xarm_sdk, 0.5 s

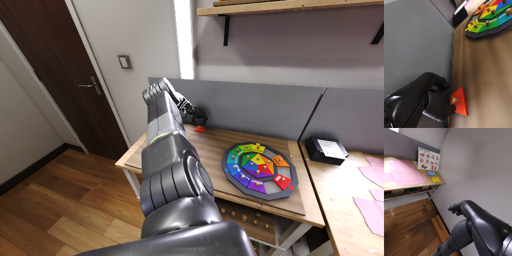R 313 -385 552, 0 0 -100, 100 0 0, 96, tips 15 -12 123, 21 106 124, 4 106 125, -13 107 122, -28 104 102. L 196 823 59, 9 16 -98, -100 4 -9, 27, tips 15 -26 125, 24 -68 126, 6 -67 125, -10 -41 65, -21 -39 59. Base. Head 79 36. Camera 32 88 582, 12 80 -59, 98 -19 -5
right.set_servo_cartesian([312.7, -384.9, 552.3, 179.8, 0.0, 90.0])
right.set_gripper_position(850)
right.move_thumb(14.9, -12.0, 123.1)
right.move_index(21.1, 105.6, 124.2)
right.move_middle(3.9, 106.3, 125.3)
right.move_ring(-12.6, 106.7, 121.6)
right.move_little(-28.2, 104.4, 102.2)
left.set_servo_cartesian([196.4, 822.8, 59.4, -175.0, 9.6, -91.6])
left.set_gripper_position(238)
left.move_thumb(14.8, -25.7, 124.6)
left.move_index(24.2, -67.8, 125.6)
left.move_middle(6.1, -67.4, 125.4)
left.move_ring(-10.1, -40.7, 65.5)
left.move_little(-21.2, -39.1, 59.2)
base.move(0.0, 0.0, 0.0)
head.move(79.1, 35.6)

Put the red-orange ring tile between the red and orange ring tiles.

right.set_servo_cartesian([312.9, -384.8, 552.2, 179.8, 0.0, 90.0])
left.set_servo_cartesian([196.0, 822.2, 43.2, -175.0, 9.6, -91.6])
left.set_gripper_position(49)
left.move_thumb(14.9, -36.8, 124.6)
left.move_index(23.7, -55.5, 125.8)
left.move_middle(6.1, -57.1, 125.5)
left.move_ring(-10.2, -40.7, 65.5)
left.move_little(-21.7, -39.2, 59.2)
base.move(0.0, -0.1, 0.0)
